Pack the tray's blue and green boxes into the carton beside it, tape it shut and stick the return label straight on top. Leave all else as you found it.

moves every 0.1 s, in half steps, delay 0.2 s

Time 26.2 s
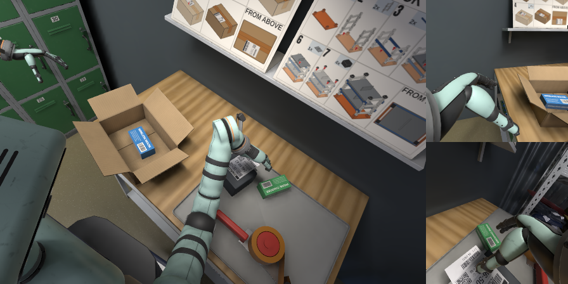C555 R560663346529592528579494439078t513494604i517585605m503584605e511670292 L376643413561571464449500414081t513510603i518411604m503410605e330633339

R556516462498534498500e507490505
R549514467498528498500e505488509
R536508475498520498500e503490507
R523506481500514498500e503492505
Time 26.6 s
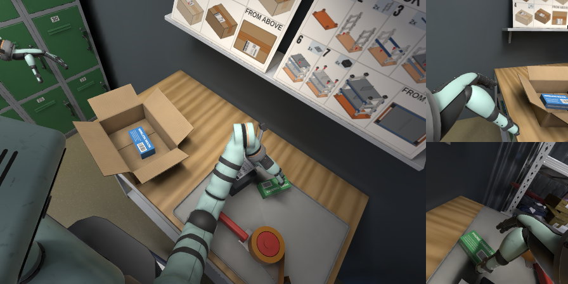C555 R573667337536592518560492420078t513494604i517585605m503584605e512669292 L376643413561571464449500414081t513510603i518411604m503410605e330633339

R512502490500508498500e501496504
hold
hold
hold
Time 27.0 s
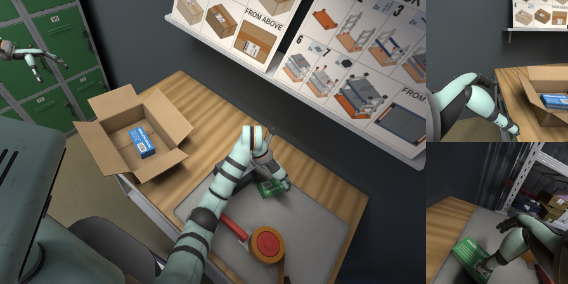C555 R578669334538591514552491415078t513494604i517585605m503584605e513668293 L376643413561571464449500414081t513510603i518411604m503410605e330633339

R503506496
R506520499
R508536501
R512548502e499510490
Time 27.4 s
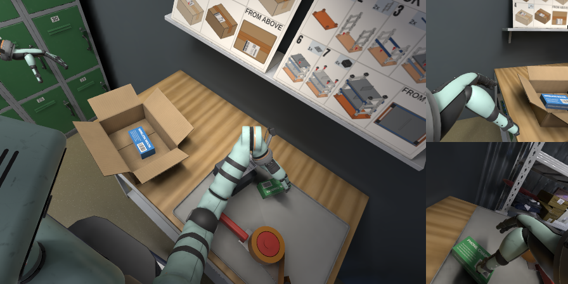C555 R578671334538591514553491415078t513494604i517585605m503584605e513668293 L376643413561571464449500414081t513510603i518411604m503410605e330633339

R514552502
R512554502
R512554502502498500500
R512550502
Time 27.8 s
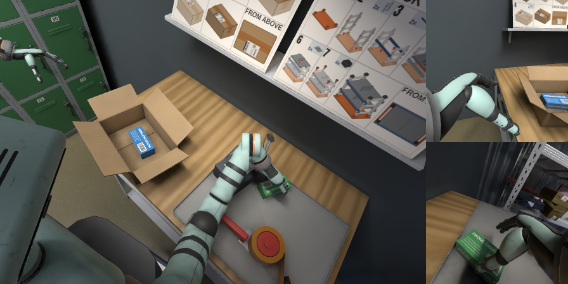C555 R581683335538591514552491415078t513494604i517585605m503584605e513671290 L376643413561571464449500414081t513510603i518411604m503410605e330633339

R508540501
R504526501
R502510498
hold
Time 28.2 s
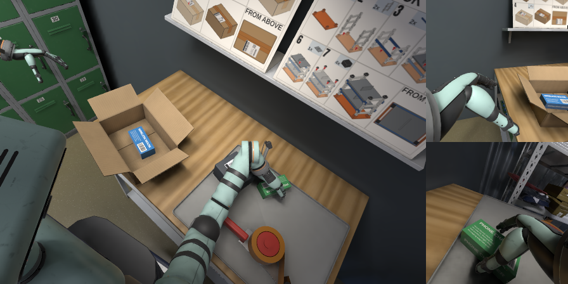C555 R583691336538591515553491416078t513494604i517585605m503584605e515672288 L376643413561571464449500414081t513510603i518411604m503410605e330633339

hold
Rt500504500i500498500m500497500
Rt500507500i500496500m500495500
Ri500496500
Rt499506500i500496500m500495500
Rt499507500i500496500m500495500
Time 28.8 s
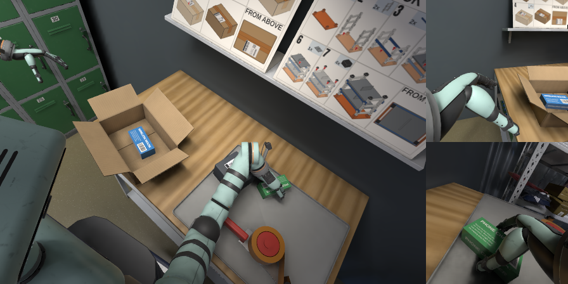C555 R583692336538591515553491416072t513497604i517583606m503582605e515673288 L376643413561571464449500414081t513510603i518411604m503410605e330633339

Rt500507500m500495500
Rt500506500i500497500m500495500
Rt500505500i500496500m500495500
Rt500499500m500495500
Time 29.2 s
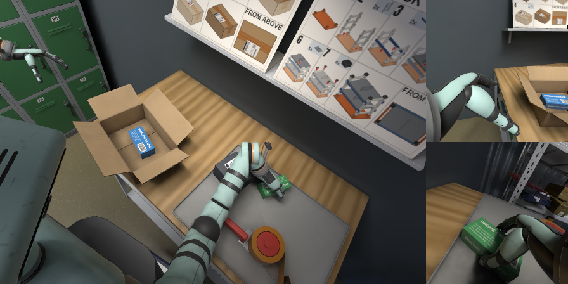C555 R583692336538591515553491416059t513505604i517578606m503576605e515673288 L376643413561571464449500414081t513510603i518411604m503410605e330633339

Ri500496500m500495500
Rt500507500i500498500m500498500
Rt501523497i500489500m500495499
Rt503536492i500481498m500492498 L501496496
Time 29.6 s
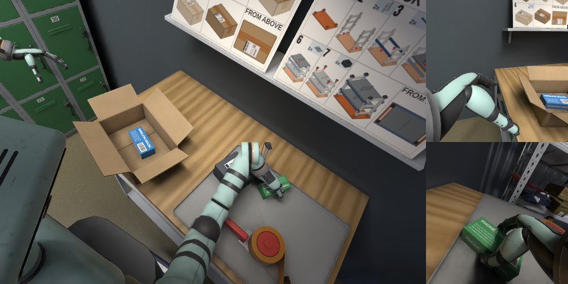C555 R583692336538591515553491416053t513506604i517574606m503570605e515673288 L376643413561571464449500414081t513510603i518411604m503410605e330633339

Rt503537489i500477497m500488497
Rt503536489i500474496m501485497
hold
hold
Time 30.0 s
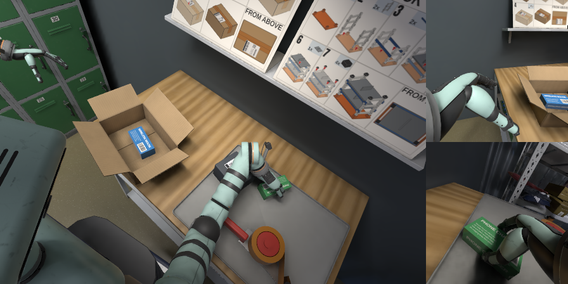C555 R583692336538591515553492416048t513512604i517573606m503571605e515673288 L376643413561571464449500414081t513510603i518411604m503410605e330633339

Rm500485497
hold
R500496498
R500486498
R500474498
